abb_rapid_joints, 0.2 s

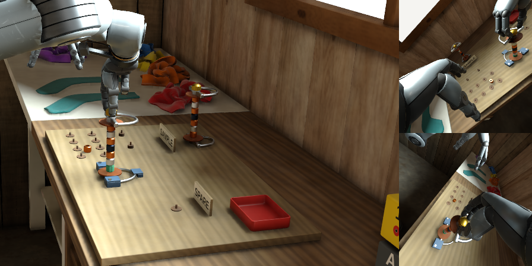R joints 104 54 -92 109 117 -41 -14, 518 49 194, 0 -1 -100, 16 99 -1, 27, tips 17 24 124, 25 68 125, 6 67 124, -14 43 56. L joints 14 39 16 144 52 -115 23, 441 300 240, -1 0 -100, -99 16 1, 96, tips 17 13 122, 29 -106 123, 6 -107 125, -18 -107 121. Torso joints 671. Base. Camera 116 -1359 630, 39 87 -32, 92 -39 7
T_ROB_R: MoveAbsJ [104.3,54.2,-91.9,109.4,116.6,-40.6,-13.7], vmax, fine, tool0;
T_ROB_R: g_MoveTo 27.1;
T_ROB_R: Set_thumb [16.6,24.2,123.8];
T_ROB_R: Set_index [25.4,68.2,124.6];
T_ROB_R: Set_middle [5.6,67.4,124.4];
T_ROB_R: Set_ring [-13.5,42.7,56.2];
T_ROB_L: MoveAbsJ [14.0,39.1,16.1,143.6,51.7,-115.0,22.8], vmax, fine, tool0;
T_ROB_L: g_MoveTo 96.0;
T_ROB_L: Set_thumb [16.9,12.7,121.9];
T_ROB_L: Set_index [29.1,-106.0,123.5];
T_ROB_L: Set_middle [5.6,-106.9,124.6];
T_ROB_L: Set_ring [-18.0,-107.0,121.0];
Set_torso [670.9];
Set_base [0.0,0.0,0.0];

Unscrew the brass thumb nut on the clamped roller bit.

T_ROB_R: MoveAbsJ [118.4,54.0,-108.6,117.2,102.8,-27.4,18.6], vmax, fine, tool0;
T_ROB_R: g_MoveTo 28.3;
T_ROB_R: Set_thumb [16.7,24.0,123.8];
T_ROB_R: Set_index [25.3,68.8,124.6];
T_ROB_R: Set_middle [5.6,69.6,124.3];
T_ROB_R: Set_ring [-13.6,41.3,60.6];
T_ROB_L: MoveAbsJ [14.0,39.1,16.3,143.6,51.8,-115.1,22.8], vmax, fine, tool0;
